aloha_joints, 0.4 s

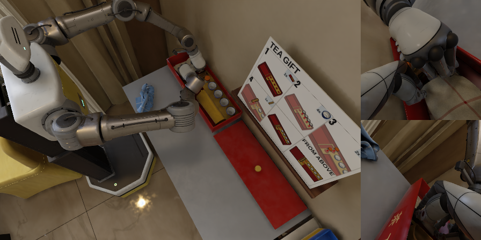R joints 78 36 -115 83 40 17 21, 670 23 44, 25 31 -91, -8 95 30, 0, tips 17 42 134, 18 57 136, 7 48 68, -11 46 60. L joints 90 20 -133 50 -15 28 94, 758 24 44, 24 27 -93, -7 96 26, 0, tips 17 -43 133, 18 -59 135, 7 -49 68, -11 -46 60. Torso joints 760. Base. Camera 333 -672 1169, 14 37 -92, 88 -48 -6
[1.573, 0.354, -2.325, 0.878, -0.258, 0.494, 1.638, 0.00, 0.017, -0.043, 0.133, 0.018, -0.059, 0.135, 0.007, -0.049, 0.068, -0.011, -0.046, 0.060, 1.362, 0.621, -2.007, 1.442, 0.702, 0.298, 0.362, 0.00, 0.017, 0.042, 0.134, 0.018, 0.057, 0.136, 0.007, 0.048, 0.068, -0.011, 0.046, 0.060, 0.760, 0.000, 0.000, 0.000]

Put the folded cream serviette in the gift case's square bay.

[1.572, 0.354, -2.325, 0.877, -0.258, 0.495, 1.638, 0.05, 0.016, -0.034, 0.134, 0.016, -0.067, 0.136, 0.007, -0.047, 0.078, -0.011, -0.044, 0.068, 1.362, 0.621, -2.007, 1.442, 0.702, 0.298, 0.362, 0.04, 0.016, 0.035, 0.134, 0.017, 0.066, 0.135, 0.007, 0.047, 0.077, -0.011, 0.045, 0.069, 0.760, 0.000, 0.000, 0.000]
